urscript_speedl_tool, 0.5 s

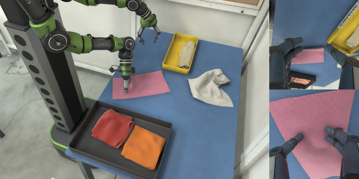R -44 874 787, 0 100 0, -1 0 100, 48, tips 0 -33 145, 12 32 146, -12 33 147. L 81 740 1011, 6 99 -14, 100 -5 4, 49, tips 0 33 145, 12 -32 146, -12 -33 146. Base. Camera 892, 0 75 66, 100 0 0

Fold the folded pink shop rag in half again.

speedl(in_tool([0.034, 0.033, 0.000, -0.01, -0.01, 0.37]), a=5) # right
rq_move(154) # right
set_thumb([0.000, 0.000, 0.000]) # right
set_index([0.000, 0.000, 0.000]) # right
set_middle([0.000, -0.002, 0.000]) # right
speedl(in_tool([0.000, 0.000, 0.000, 0.00, 0.00, 0.00]), a=5) # left
rq_move(156) # left
set_thumb([0.000, 0.000, 0.000]) # left
set_index([0.000, 0.000, 0.000]) # left
set_middle([0.000, 0.000, 0.000]) # left
set_base([0.000, 0.000, 0.000])
